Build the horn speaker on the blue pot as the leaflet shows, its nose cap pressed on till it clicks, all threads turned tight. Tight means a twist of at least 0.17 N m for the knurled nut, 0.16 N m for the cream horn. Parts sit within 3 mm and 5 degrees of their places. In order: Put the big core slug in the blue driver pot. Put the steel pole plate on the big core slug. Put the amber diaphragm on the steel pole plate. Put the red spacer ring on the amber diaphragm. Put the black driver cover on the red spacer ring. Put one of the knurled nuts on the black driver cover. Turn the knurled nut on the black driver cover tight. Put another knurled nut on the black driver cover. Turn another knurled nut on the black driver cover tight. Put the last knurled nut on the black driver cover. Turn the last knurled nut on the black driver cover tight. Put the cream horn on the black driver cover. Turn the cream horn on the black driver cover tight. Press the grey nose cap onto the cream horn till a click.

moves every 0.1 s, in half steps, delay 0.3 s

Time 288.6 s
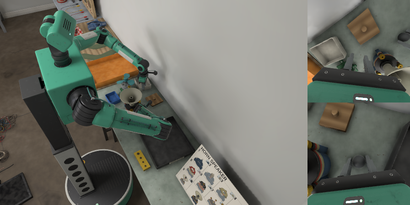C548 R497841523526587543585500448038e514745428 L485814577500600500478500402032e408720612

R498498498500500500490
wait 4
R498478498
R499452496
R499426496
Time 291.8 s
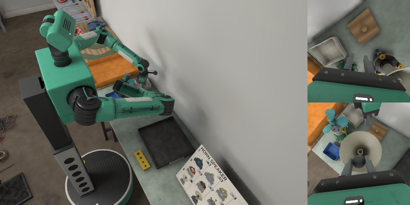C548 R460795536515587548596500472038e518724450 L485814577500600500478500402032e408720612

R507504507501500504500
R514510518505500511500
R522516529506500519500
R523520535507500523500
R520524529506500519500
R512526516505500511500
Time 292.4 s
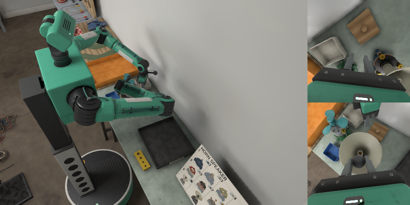C548 R463797539508587549596507471038e519725448 L485814577500600500478500402032e408720612

R503522504
R498520500
R498516498
R498512498
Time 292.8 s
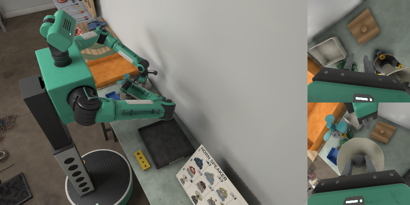C548 R466802544500586552594517472038e519727445 L485814577500600500478500402032e408720612

R496506497
R494502497
R492500499
hold
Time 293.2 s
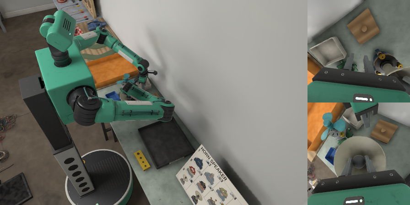C548 R466805544501585552594517472038e518729446 L485814577500600500478500402032e408720612

R494498499497500492500
R496498497494500483500
R494498499493500477500
R496500497495500479500
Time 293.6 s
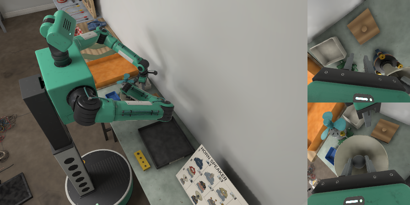C548 R465806544502586551595514471038e517730447 L485814577500600500478500402032e408720612

R498500498496500485500
R501502496
hold
hold
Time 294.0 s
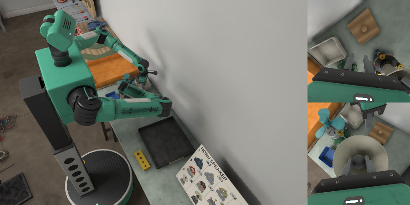C548 R465806544514587548596500471038e515729453 L485814577500600500478500402032e408720612

hold
hold
hold
R500504498
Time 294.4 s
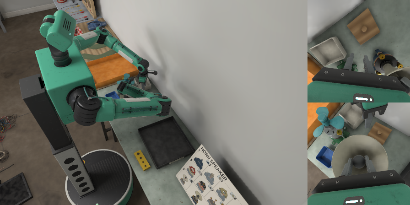C548 R465806544515587547596499471038e514729454 L485814577500600500478500402032e408720612

R498512498
R498516498
R498514498
R501514496
R501520496
R501522496
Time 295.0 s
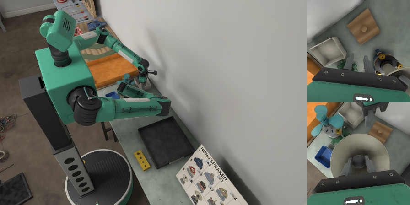C548 R465808545515587548596499471038e514730454 L485814577500600500478500402032e408720612

hold
R501512496
R501504496
hold
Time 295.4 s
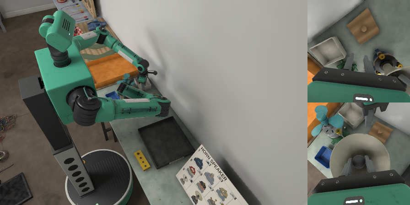C548 R465809544515586548596499471038e514730453 L485814576500600500478500402032e408720612

hold
hold
hold
R501502496498500500509
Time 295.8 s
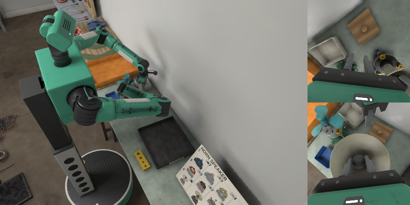C548 R465809545515586548596500471038e514730453 L485814577500600500478500402032e408720612

hold
R501498496
R501494496500500500509
R501488496
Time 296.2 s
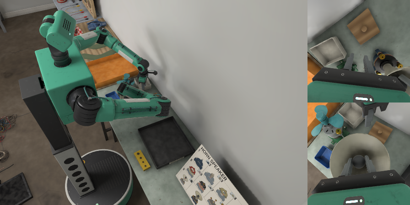C548 R465809545515587548596499471038e514730453 L485814577500600500478500402032e408720612

R501484496
hold
hold
R500494498
hold
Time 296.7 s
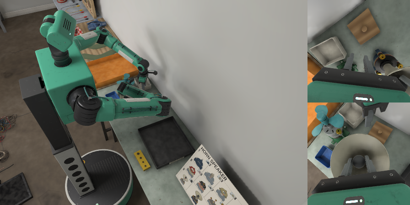C548 R465808544514587547596500472039e514729453 L485814577500600500478500402032e408720612

hold
R500494498500500500510
R500496498500500500507
hold
hold
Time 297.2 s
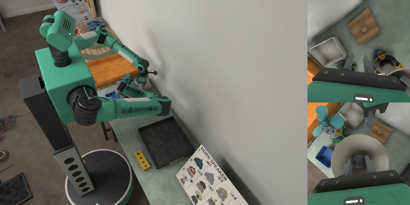C548 R465807544514587547596500472040e514729454 L485814577500600500478500402032e408720612

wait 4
R499486496
R497466492
R496444485502500498500
R493426475504500499500
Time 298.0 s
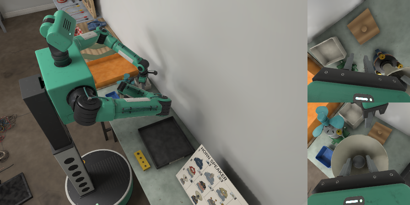C548 R465807544514587547596500472046e515728454 L485814577500600500478500402032e408720612

R490420456506500499500
R484426435510498497500
R480438421512498498500e524492441
R477454414512498498500
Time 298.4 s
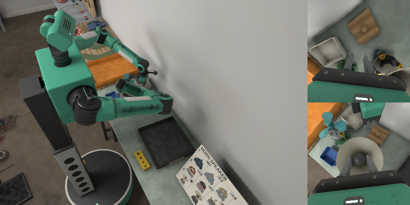C548 R464793540515586550596500472046e519721450 L485814577500600500478500402032e408720612

R480472423508500497500
R484488441
R490498466500500500500
R496502485
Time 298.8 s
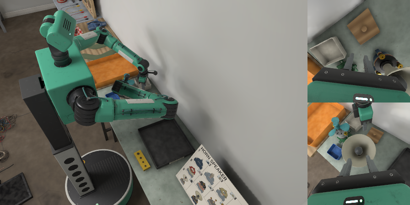C548 R460783525516581556596500473046e523721439 L485814577500600500478500402032e408720612

hold
R498500498
hold
L498486500
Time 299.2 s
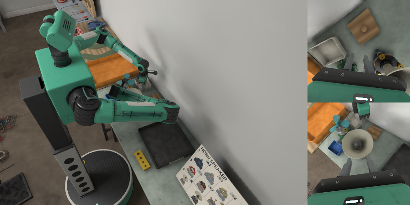C548 R459783519516581556596500473046e523722437 L485814577500600500478500402032e408720612

L496468503
L488446511
L481426518e475458521
L470416524e462452525
L458416531e448452527
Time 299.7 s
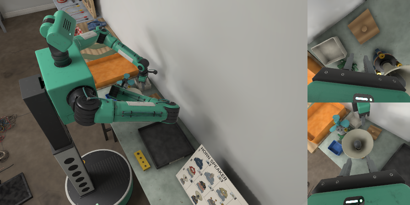C548 R459783519516581556596500473046e523722437 L485810577500600500478500402032e406717614

L449426532
L449434532
L458448525
L472464516
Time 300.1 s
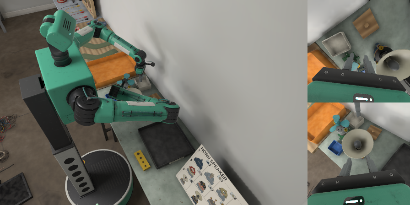C548 R458783519516581556596500473046e523721437 L478794583500600500478500402032e395707619

L485480508
hold
L500496498
hold
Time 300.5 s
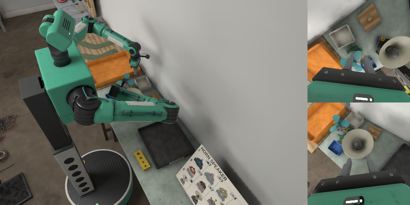C548 R458783519516581556596500473046e523721436 L470784588501600500478500402032e387703622

hold
hold
hold
hold
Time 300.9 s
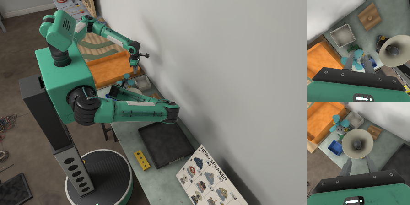C548 R459783519516581556596500473046e523721437 L470784588500600500478500402032e387703622

hold
hold
hold
hold
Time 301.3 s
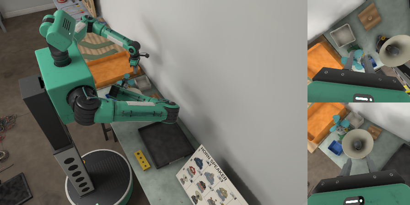C548 R458783519516581556596500473046e523721437 L470784588500600500478500402032e387703622

hold
hold
hold
hold
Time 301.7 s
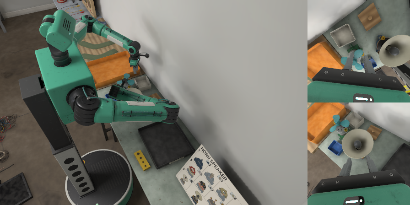C548 R458783519516581556596500473046e523721437 L470784588500600500478500402032e387703622

done
